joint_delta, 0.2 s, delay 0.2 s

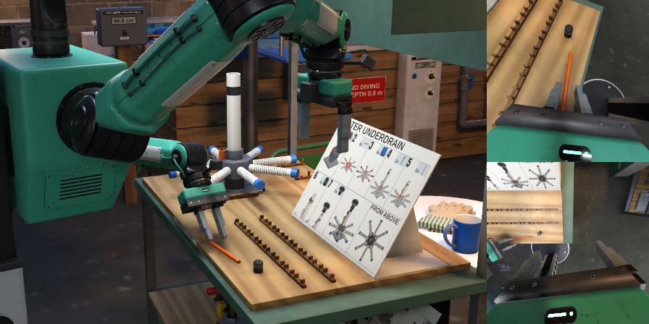R joints -17 128 25 119 -57 76 -142, 459 -351 355, 0 0 -100, 0 -100 0, 110. L joints 47 37 -75 122 -115 58 -15, 408 -13 54, -1 -64 -77, -100 1 1, 28. Torso joints 696. Base. Camera -359 -1407 698, 50 82 -28, 85 -52 -1

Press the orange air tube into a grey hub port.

R499500500498500500498500 L481462484461465488501500 B500500500
